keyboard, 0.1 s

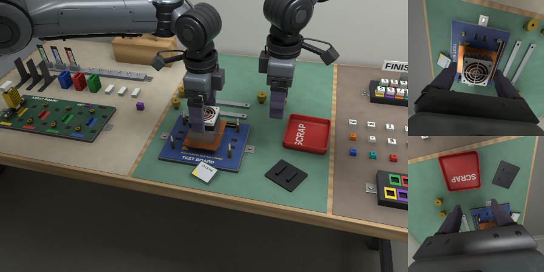R 135 491 639, 0 100 0, -27 0 -96, 67. L -30 517 644, -1 100 0, 28 0 96, 85. Base. Camera 608, -4 67 74, 100 6 0

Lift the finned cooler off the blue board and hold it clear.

L> f5
